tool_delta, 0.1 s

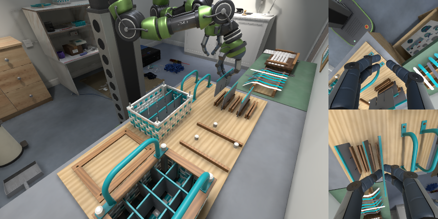R 254 324 620, 1 99 14, -74 -9 66, 0, tips 0 -8 145, 12 7 146, -12 7 146. L 239 313 855, 0 100 0, 100 0 3, 12, tips 0 15 145, 12 -14 147, -12 -14 146. Base. Camera 1273, -2 64 77, 100 3 0

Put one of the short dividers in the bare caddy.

R527522454501498518500t500514493i500488495m500488495 L500500500500500500501t500500500i500500500m500500500 B500500500
